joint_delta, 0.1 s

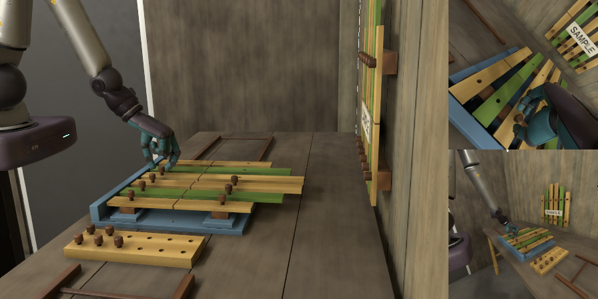R joints -3 23 8 136 11 -15 -15, 423 78 70, -2 -4 -100, 98 21 -3, 23, tips 15 28 124, 24 66 125, 7 66 125, -10 40 62, -22 40 58. Torso joints 649. Base. Camera 837 -834 362, -25 93 -26, 97 25 -5

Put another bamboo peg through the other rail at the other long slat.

R520453494498499551503501t500500500i500500500m500500500r500500502l501499500
